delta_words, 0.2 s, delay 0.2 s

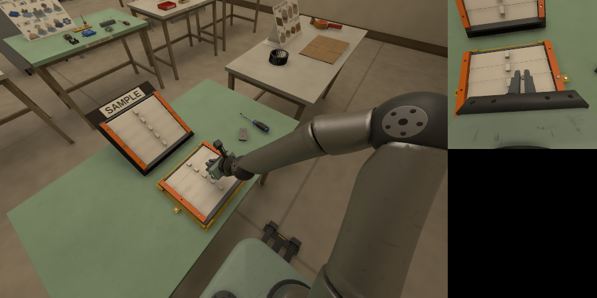R -57 620 381, -53 69 50, 67 -2 74, 8. Base. Camera 712, 0 81 59, 100 0 0

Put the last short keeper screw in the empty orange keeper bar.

R left 66 up 1 near 82 tipnear 1 ccw 12 tipright 1 close 8 B500500500
